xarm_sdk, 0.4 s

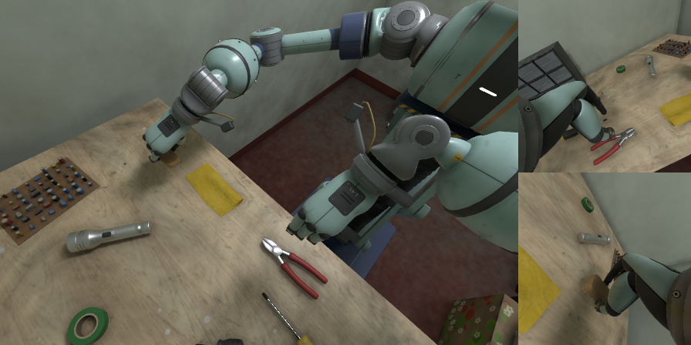R 626 -474 85, 3 -41 -91, 100 3 1, 18, tips 15 24 124, 16 69 125, 6 44 63, -10 42 56. L 563 -107 188, 0 -18 -98, -100 1 0, 18, tips 15 -24 124, 15 -70 125, 6 -44 74, -10 -40 66. Camera 761 -71 583, -45 -33 -83, -69 71 9
right.set_servo_cartesian([626.2, -474.5, 85.1, 179.1, 24.1, 91.5])
right.set_gripper_position(159)
right.move_thumb(15.3, 23.7, 123.7)
right.move_index(15.9, 69.0, 125.0)
right.move_middle(6.4, 44.5, 62.7)
right.move_ring(-10.0, 42.1, 56.4)
left.set_servo_cartesian([563.2, -106.8, 188.1, 179.9, -10.4, -90.5])
left.set_gripper_position(156)
left.move_thumb(14.7, -24.3, 124.0)
left.move_index(15.0, -70.1, 125.3)
left.move_middle(6.4, -43.8, 74.2)
left.move_ring(-9.7, -40.4, 65.6)

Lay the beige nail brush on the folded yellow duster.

right.set_servo_cartesian([594.1, -388.9, 79.7, 179.2, 24.3, 89.7])
right.set_gripper_position(27)
right.move_thumb(16.3, 42.2, 118.9)
right.move_index(18.0, 50.8, 119.9)
right.move_middle(6.4, 44.5, 62.6)
right.move_ring(-10.0, 42.2, 56.3)
left.set_servo_cartesian([563.1, -106.7, 188.2, 180.0, -10.4, -90.5])
left.set_gripper_position(158)
left.move_thumb(14.8, -24.1, 124.0)
left.move_index(14.4, -69.5, 125.2)
left.move_middle(6.3, -43.7, 74.0)
left.move_ring(-9.7, -40.4, 65.7)
